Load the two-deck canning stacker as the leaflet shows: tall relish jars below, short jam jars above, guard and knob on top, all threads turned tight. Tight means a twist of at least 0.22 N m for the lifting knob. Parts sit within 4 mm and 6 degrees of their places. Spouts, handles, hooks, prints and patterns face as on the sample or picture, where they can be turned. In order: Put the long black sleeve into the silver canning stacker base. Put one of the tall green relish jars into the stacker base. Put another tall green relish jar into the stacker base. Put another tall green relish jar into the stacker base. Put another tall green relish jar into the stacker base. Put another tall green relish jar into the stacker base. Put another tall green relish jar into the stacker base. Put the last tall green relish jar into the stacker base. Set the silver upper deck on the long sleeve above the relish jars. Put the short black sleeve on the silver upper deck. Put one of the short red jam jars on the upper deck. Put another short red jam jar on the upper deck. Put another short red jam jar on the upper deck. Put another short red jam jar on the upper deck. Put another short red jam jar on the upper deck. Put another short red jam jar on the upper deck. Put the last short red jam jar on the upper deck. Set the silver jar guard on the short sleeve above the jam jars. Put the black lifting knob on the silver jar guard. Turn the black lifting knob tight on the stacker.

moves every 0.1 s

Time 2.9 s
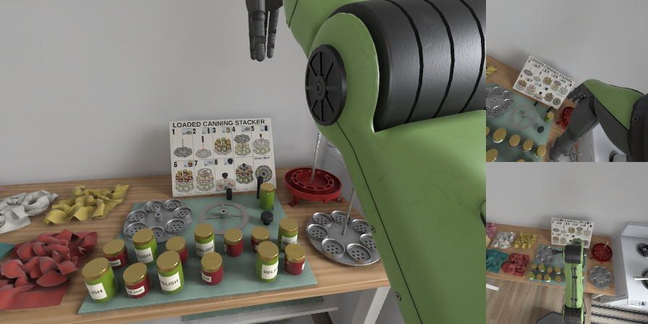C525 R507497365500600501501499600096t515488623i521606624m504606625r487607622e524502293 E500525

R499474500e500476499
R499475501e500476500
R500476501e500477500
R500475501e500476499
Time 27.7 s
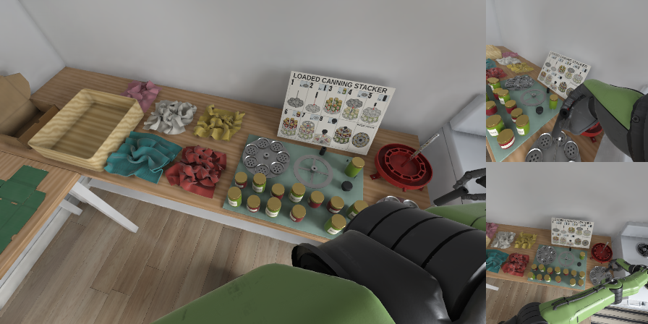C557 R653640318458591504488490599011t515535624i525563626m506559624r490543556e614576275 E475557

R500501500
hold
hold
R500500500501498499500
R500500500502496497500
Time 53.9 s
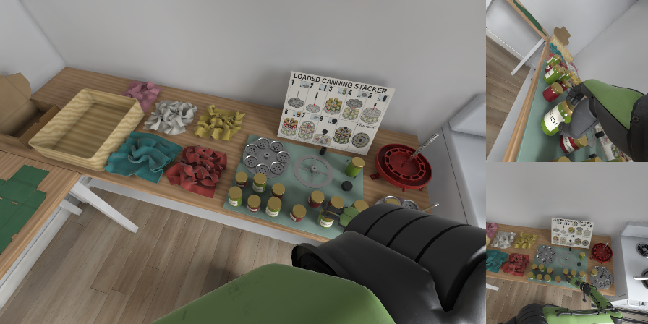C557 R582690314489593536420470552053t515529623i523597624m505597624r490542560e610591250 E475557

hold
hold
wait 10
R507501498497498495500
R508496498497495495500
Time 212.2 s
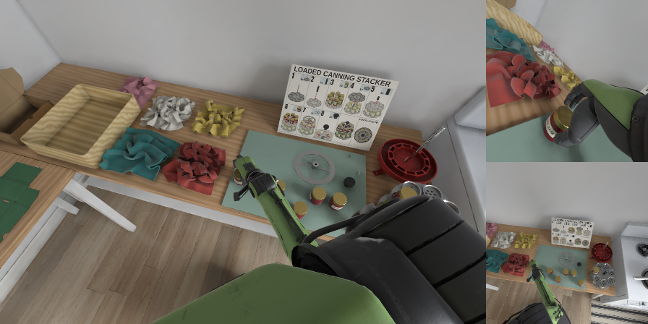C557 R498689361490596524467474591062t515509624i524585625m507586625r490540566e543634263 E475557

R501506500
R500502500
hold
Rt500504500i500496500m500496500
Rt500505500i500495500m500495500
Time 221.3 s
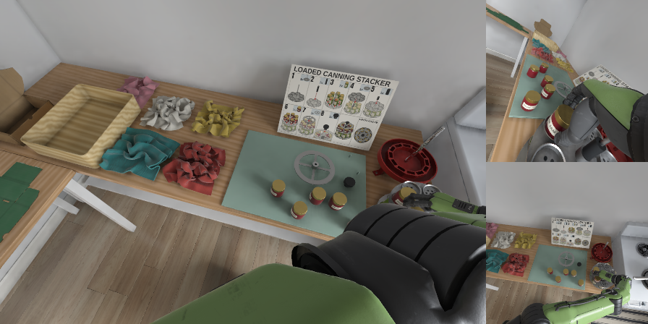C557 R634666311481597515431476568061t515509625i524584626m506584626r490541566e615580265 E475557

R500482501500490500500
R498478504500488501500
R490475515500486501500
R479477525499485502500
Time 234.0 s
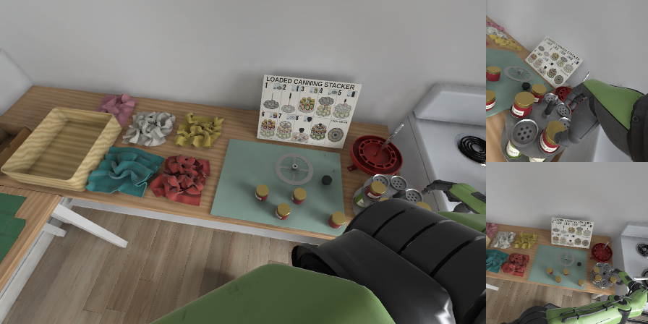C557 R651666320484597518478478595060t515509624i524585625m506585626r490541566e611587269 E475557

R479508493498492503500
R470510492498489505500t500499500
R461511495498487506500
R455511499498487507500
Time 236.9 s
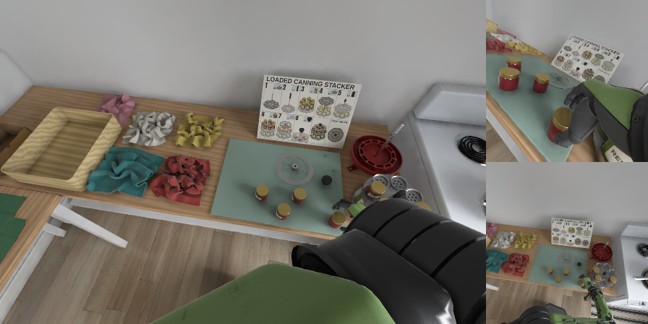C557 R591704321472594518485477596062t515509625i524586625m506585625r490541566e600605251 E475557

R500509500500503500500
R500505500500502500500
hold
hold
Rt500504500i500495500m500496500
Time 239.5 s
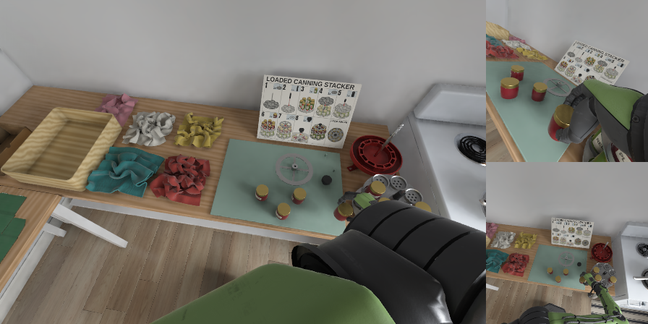C557 R594691326470595512474480594046t515516624i524577625m506575625r490543556e608594255 E475557

R517463536494500501500
R518465539493504501500
R518467540492509500500
R519468539491512499500
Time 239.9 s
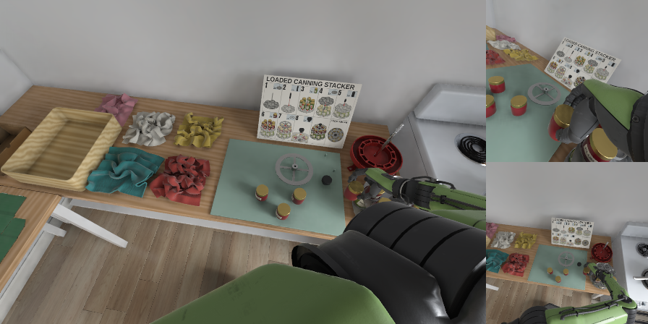C557 R601676342469595504482490598046t515516624i524577625m506575625r490543556e614580269 E475557

R519472537492515499500
R520476534493517499500
R521481529495518498500
R521484524496519497500
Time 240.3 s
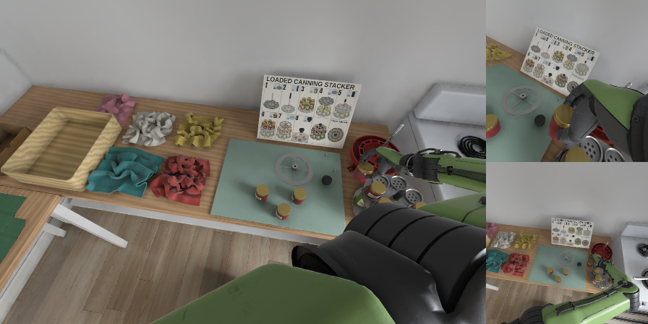C557 R610667355472596502505500600046t515516624i524577625m506576625r490543556e615569281 E475557

R521489518497519497500
R521490515499519497500
R522492512500519497500
R523494509500519497500
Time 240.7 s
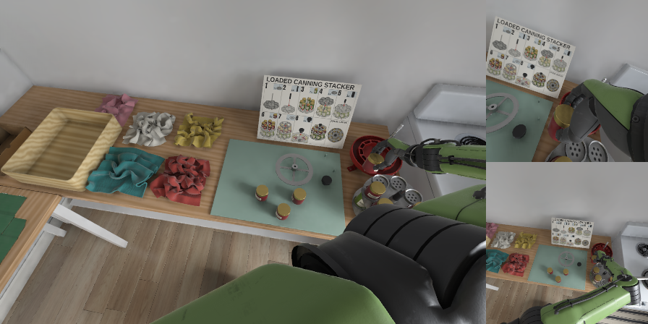C557 R618664360476597506529501596046t515516624i524577625m506576625r490543556e614564286 E475557

R523495506501519497500
R523496504502519496500
R523496502503518496500
R523497499503518496500
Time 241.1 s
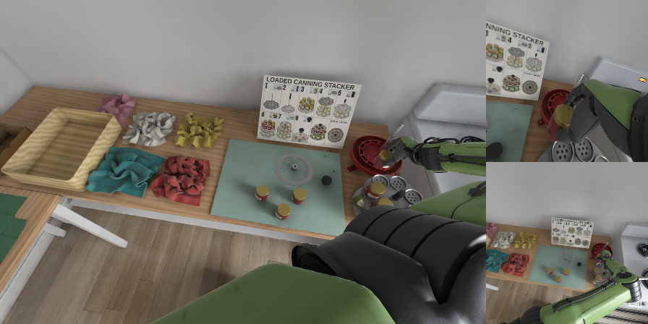C557 R629662363484598515556496583046t515516624i524577625m506575625r490543556e614562287 E475557

R524498495503518497500
R523499493504518496500
R523499489505518496500
R522499486505518495500
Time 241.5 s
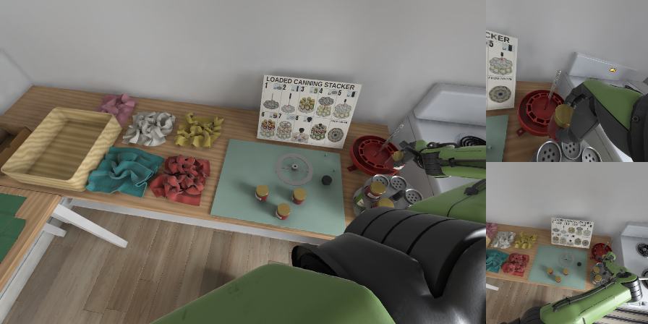C557 R639662360494597524575488565046t515516624i524577625m506575625r490543556e614561287 E475557

R522500483505517495500
R520501481505516495500
R517502482505514496500
R513502484504511497500
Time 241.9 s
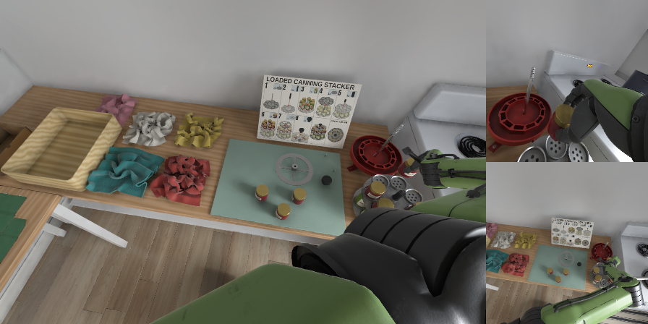C557 R648663353506595531586479546046t515516624i524577625m506575625r490543556e615563284 E475557

R509503488502507498500
R505503491501504498500
hold
R500500498
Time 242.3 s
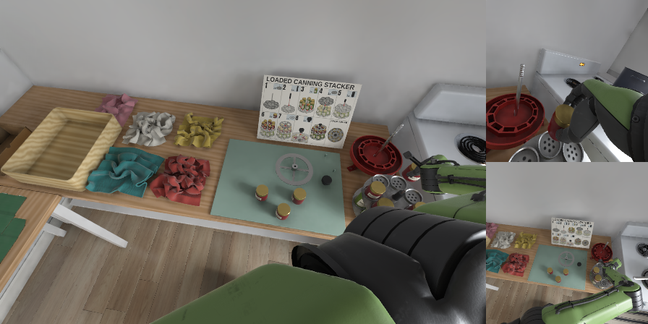C557 R650664350510594532588477541046t515516624i524577625m506575625r490543556e615566280 E475557

R500499500500500500500
hold
R500500500
R500502500
R499507500501501500500
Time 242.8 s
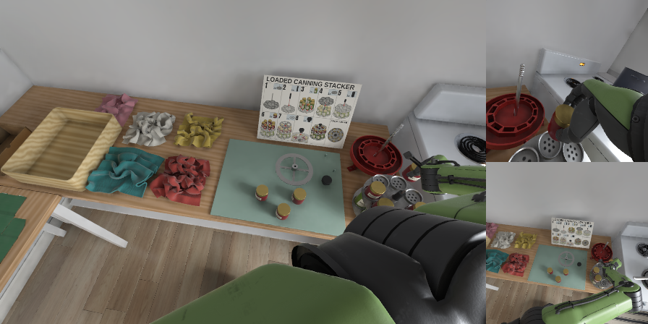C557 R650664350510594532588477541046t515516624i524577625m506575625r490543556e616567280 E475557

R499514501501502500500
R498522501501504500500
R498526501501506500500
R498526501500509500500
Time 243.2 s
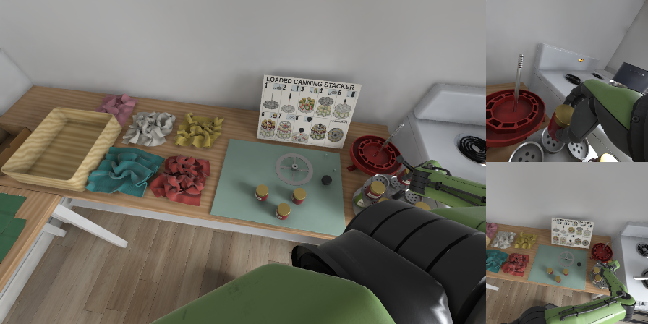C557 R650672350511594532590477536046t515516624i524577625m506575625r490543556e612583273 E475557

R498520502500509500500
R498514501500508500500
R499509500500508500500
R500507499500507500500
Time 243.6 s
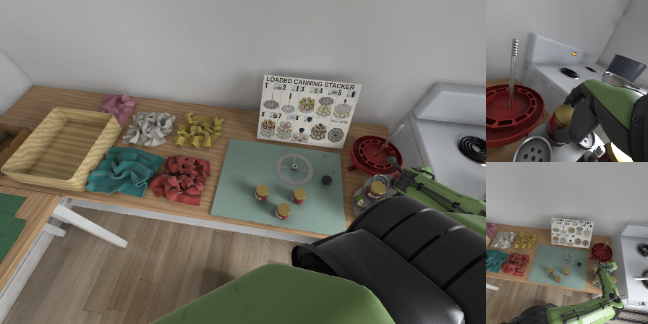C557 R650679350514594530594477526046t515516624i524577625m506575625r490543556e606594273 E475557

R501504499501505500500
R501503499500504500500t501514498i500493499m500494499
R500502499t500505500i500498500m500498500
Rt500499500i500501500m500501500
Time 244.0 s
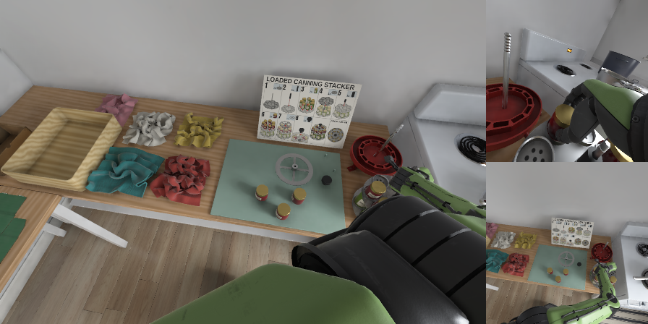C557 R650681350517594529596477519046t515515624i524577626m506576626r490543556e604597274 E475557

Rt500498500i499502500m500502500
Rt500497500i500503500m500503500
Rt500496500i500504500m500504500
Rt500496500i500505500m500506500r500498504
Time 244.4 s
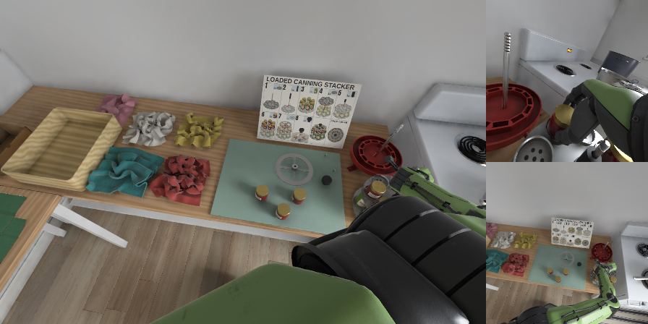C557 R650681350517594529595477519053t515512624i524580626m506579626r490543556e604597274 E475557

Rr500497506
Rt500499500r500498508
hold
Rr500500504
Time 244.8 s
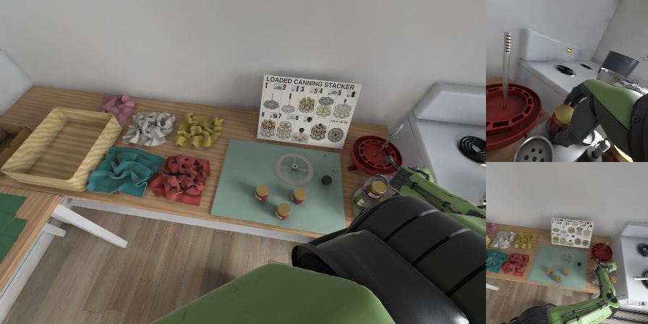C557 R650681350517594529595477519060t515509624i524584626m506584626r490540564e604597274 E475557

hold
hold
R500497500500498500500
R501493500500495500500
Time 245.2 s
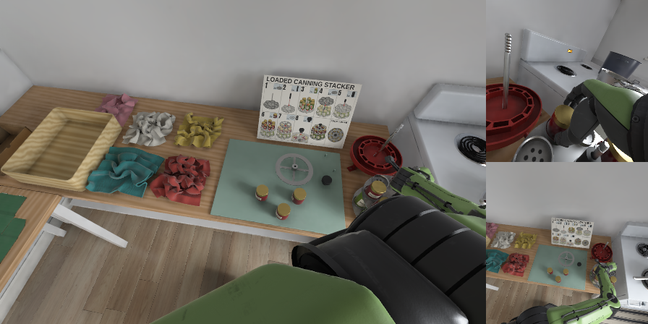C557 R650681350516594529595477521060t515509624i524584626m506584626r490540566e604596274 E475557

R501486500500490500500
R498481500500487500500i500501500m500501500
R483478505500489500500
R466479509500492499500
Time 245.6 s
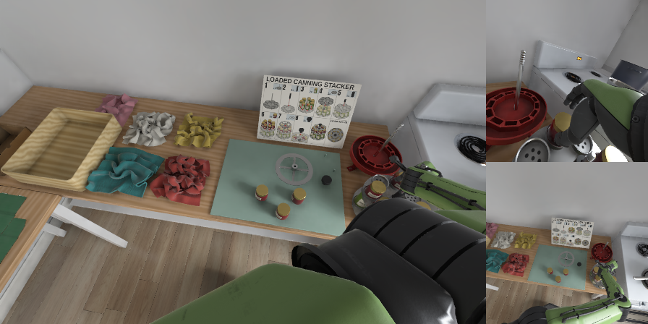C557 R646673352512594532591477535060t515509624i524584626m506584626r490540566e610586273 E475557

R453484507499496498500
R448491501498499498500
R446498493497501498500
R448501487495500499500
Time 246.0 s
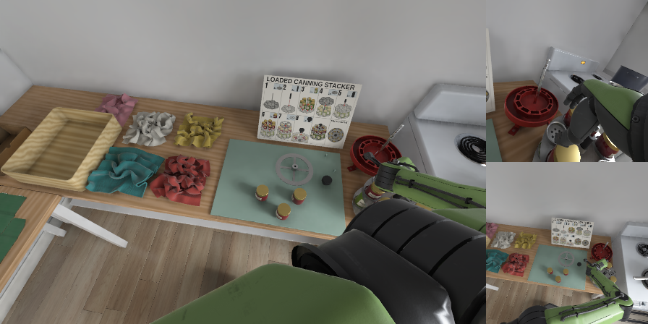C557 R625669351514595528589475537060t515509624i524585626m506585626r490540566e612583273 E475557

R450504482494500501500
R452508478493499502500
R455512474491499503500
R458515471490499503500
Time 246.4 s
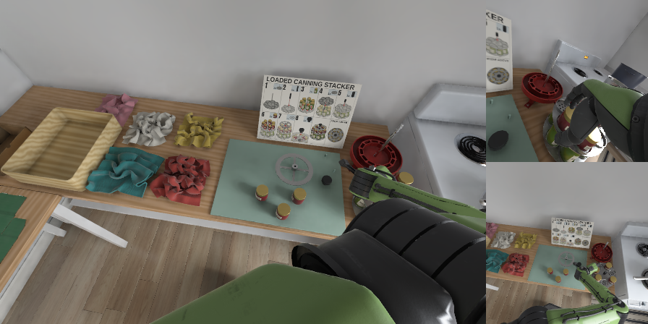C557 R606673341512598518590482541060t515509624i524585626m506585626r490540566e609590267 E475557

R462518468490499504500
R465520465489499505500
R467521464489499505500
R468522464488499505500
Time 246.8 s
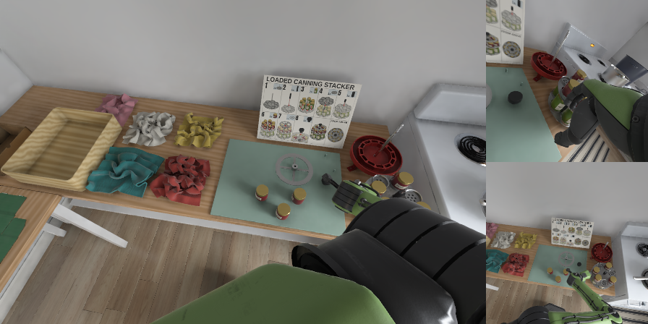C557 R591680326505600503590494544060t515509624i524585626m506585626r490540566e604600259 E475557

R468521466488498505500
R469519468489498505500
R473515473491498505500
R478512478493499504500
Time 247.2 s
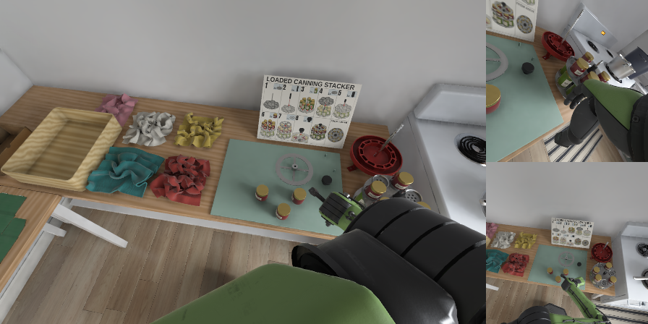C557 R580687314498599488589507546060t515509624i524585626m506585626r490540566e596609250 E475557

R485508485495499503500
R490505490497500502500
hold
R498501498
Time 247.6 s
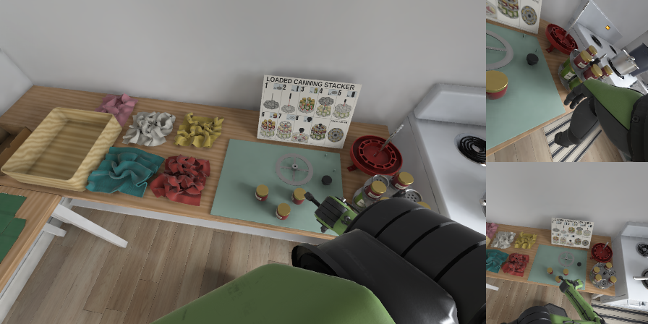C557 R576689310496599485588511546060t515509624i524585626m506585626r490540566e593611247 E475557

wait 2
B500500501
B500500509
B500500524
R499500501500499500500 B500500542
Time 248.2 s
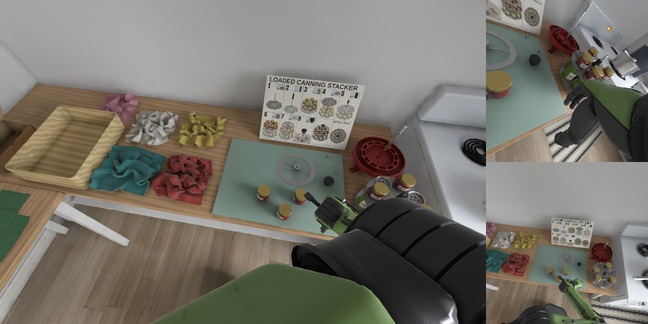C557 R576689310496599485588511546060t515509624i524585626m506585626r490540566e593611247 E475557

B500500557
B500500567
R499500501 B500500572
B500500571
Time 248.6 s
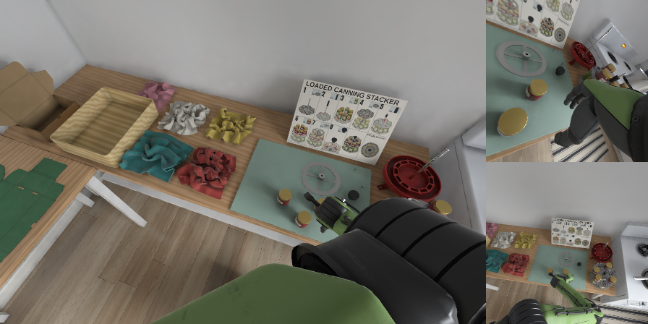C557 R576689310496599484588511546060t515509624i524585626m506585626r490540566e593611247 E475557

B500500565
B500500554
B500500539
B500500522
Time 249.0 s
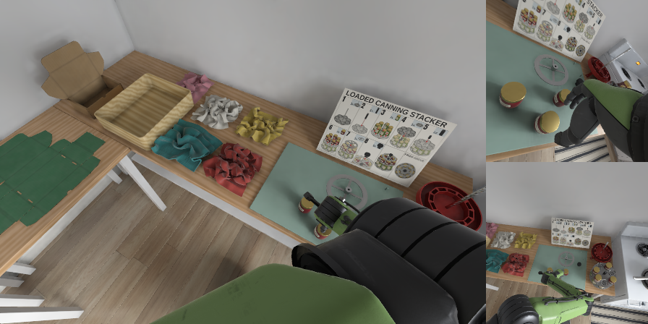C557 R576689310496599484588511546060t515509624i524585626m506585626r490540566e593611247 E475557

R501500499
hold
hold
hold
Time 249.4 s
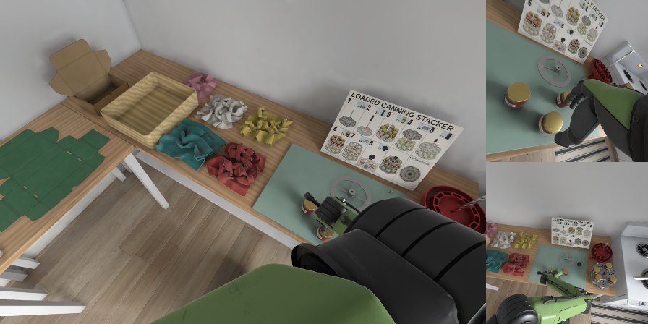C557 R576689310496599484588511546060t515509624i524585626m506585626r490540566e593611247 E475557

hold
R500503500500503500500
R501506499500506500500
R501511498500510500500
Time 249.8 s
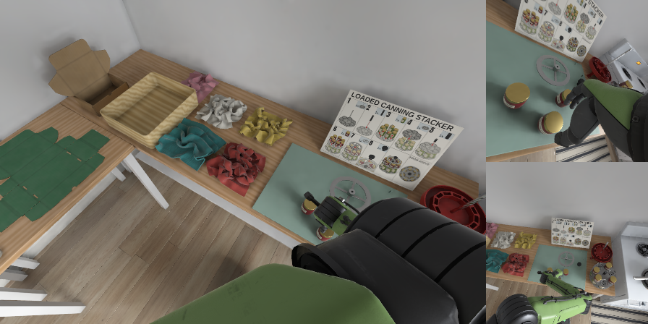C557 R576691310495599485590511543060t515509624i524585626m506585626r490540566e592612247 E475557

R501515499500513500500
R501520500500516500500
R500522500500516500500
R500520500500514500500
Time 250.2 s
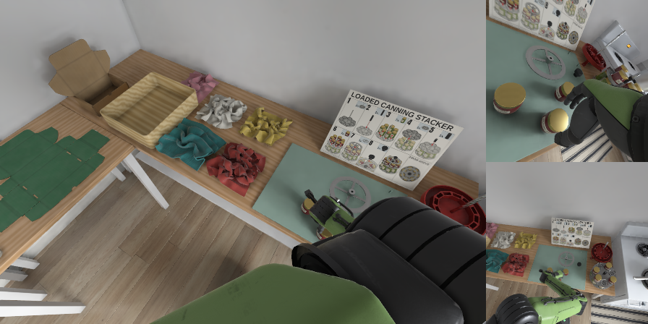C557 R576698310492599486597511523060t515509624i524585626m506585626r490540566e586618249 E475557

R501517500500511500500
R501513500500508500500
R500508500500505500500
R500504500
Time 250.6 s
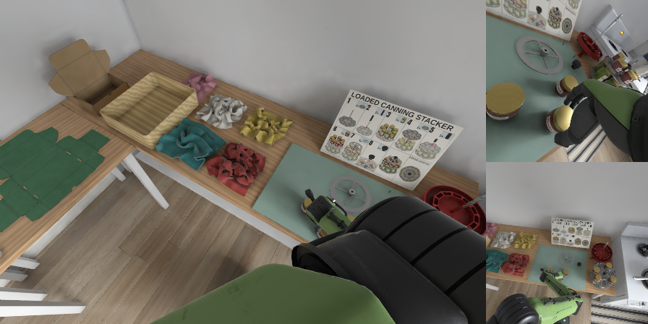C557 R577704310491599487599511511060t515509624i524585626m506585626r490540566e581621251 E475557

R500501500500501500500
hold
Rt500504500i500496500m500496500
Rt500505500m500495500
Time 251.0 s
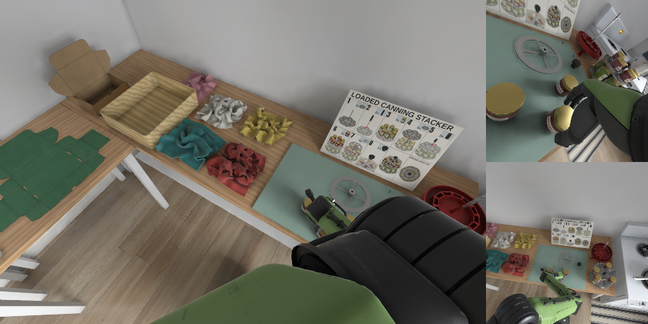C557 R577704310491599487599511510059t515510624i524584626m506584626r490540566e581621251 E475557

Rt500505500i500496500m500495500
Rt500504500i500495500m500495500
Rt500504500i500495500m500495500
Rt500504500i500495500m500495500
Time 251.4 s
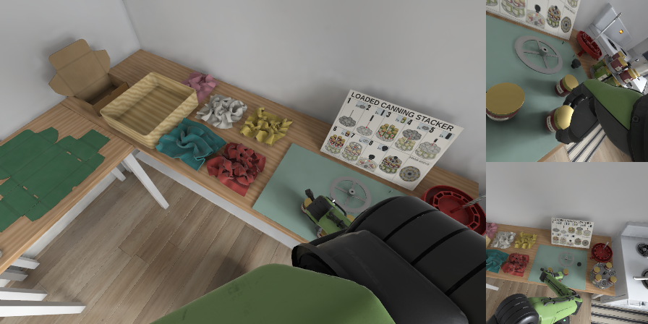C557 R577704310491599487599511510047t515516624i524578626m506577626r490540566e581621251 E475557

Rt500504500i500494500m501498500
Ri500498499m500498499
Rt501511498i499496499m500495498r500501498
Rt502518497i499493499m500492498r500500497
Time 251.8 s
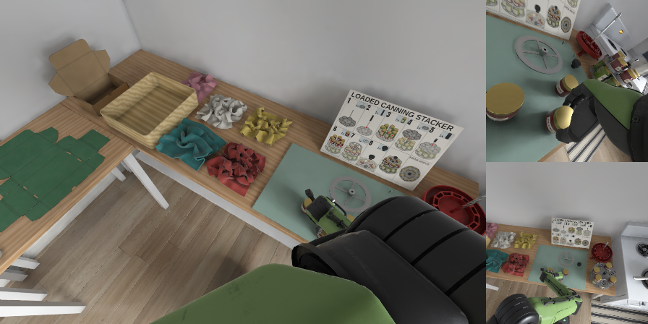C557 R577704310491599487599511510045t515516625i524576625m506576625r490540565e581621251 E475557

Ri499492499m500492498r500500497
Rt501517497i499490499m500490498r500500497
Rt501517497r500500497
hold
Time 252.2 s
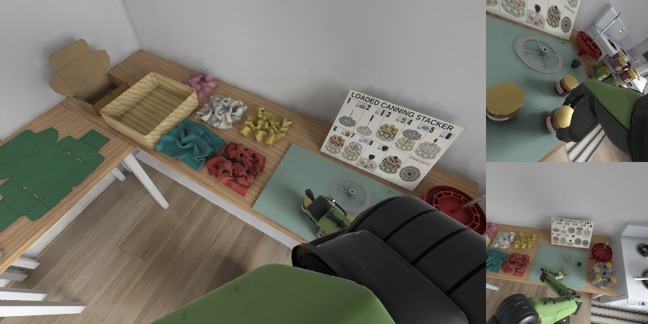C557 R577704310491599487599511510043t515517624i524575626m506575625r490540561e581621251 E475557

Rt501518497r500501497
R500499500
R500495500500497500500
R500490500500494500500r500501498
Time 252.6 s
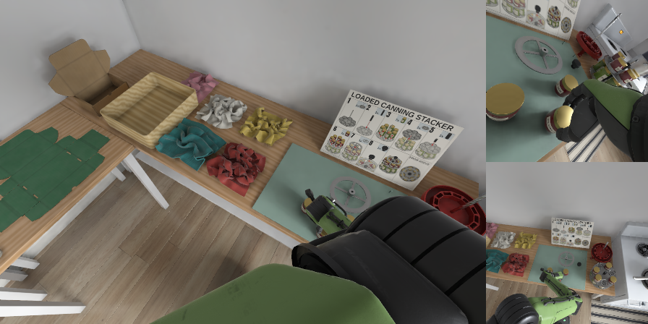C557 R577704310491599487599511511043t515517624i524575626m506575626r490541558e582621251 E475557

R499483500500490500500
R501479498499487500500
R507482493497484498500r500501499
R515489486494483497500
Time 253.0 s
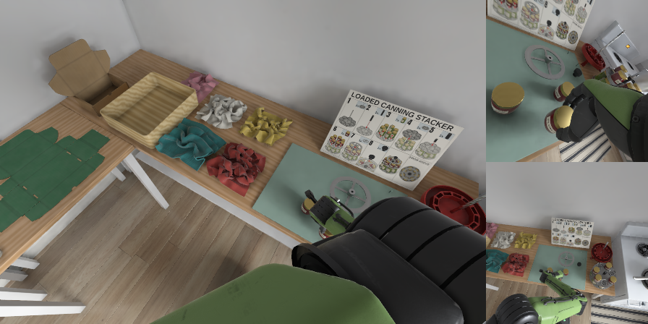C557 R578696309494599484595510529043t515517624i524575626m506575626r490542557e588616248 E475557

R523497482491484496500
R528502481490485495500
R533506483490485495500
R535506487491484495500
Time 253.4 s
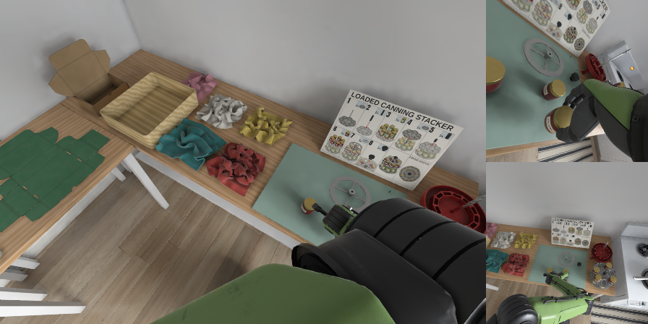C557 R589697301506596471587509548043t515517624i524575626m506575626r490543556e595610246 E475557

R537506494492483495500
R537505501494483496500
R536504509496482498500
R534502515499481499500
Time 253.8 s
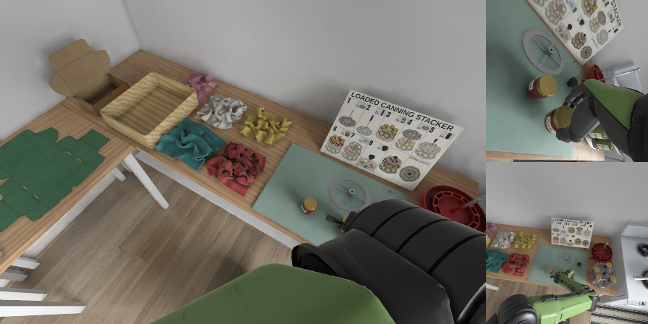C557 R605699300519592466573510567043t515517624i524575626m506575626r490543556e600604248 E475557

R531500521501481501500
R528499525503482502500
R524500524505483505500
R522501519506484507500
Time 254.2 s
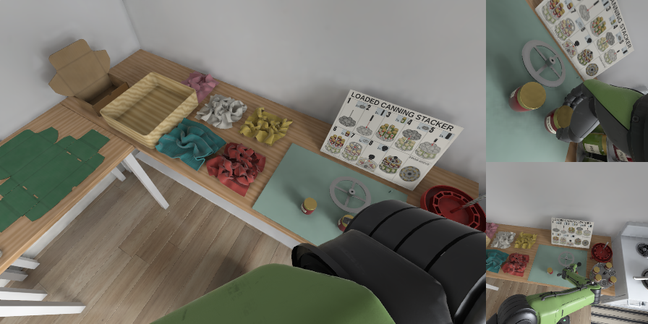C557 R617700310524594475553509585043t515517624i524575626m506575626r490543556e606597252 E475557

R523502508506487510500
R526502496505491511500
R534501486504495511500
R541498482503497510500
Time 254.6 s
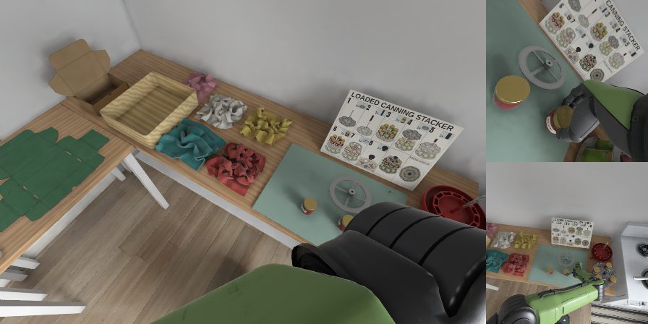C557 R628701309513598484539510592043t515517624i524575626m506575626r490543556e610590253 E475557

R544494484504499510500
R541490491505499511500
R535483501506496510500
R530476509506492508500
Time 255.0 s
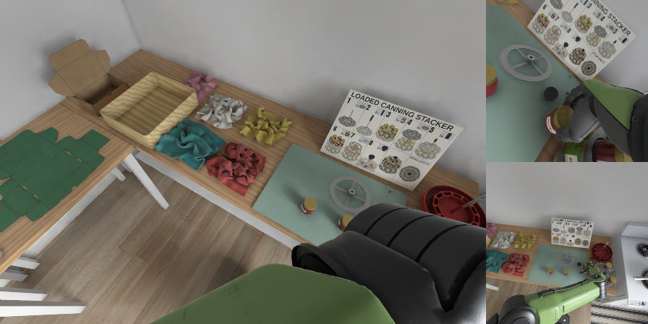C557 R644697305499600491534509594043t515517624i524575626m506575626r490543556e612587255 E475557

R526469514506487505500
R524466514505483502500
R521467512504482499500
R518468507503482497500
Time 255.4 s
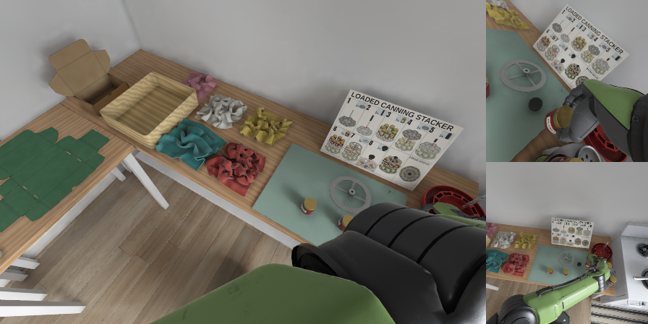C557 R655684311496600497513504599043t515517624i524575626m506575626r490543556e613584261 E475557

R517470502501482496500
R517470496500481495500
R518471489500481494500
R519471483499482494500
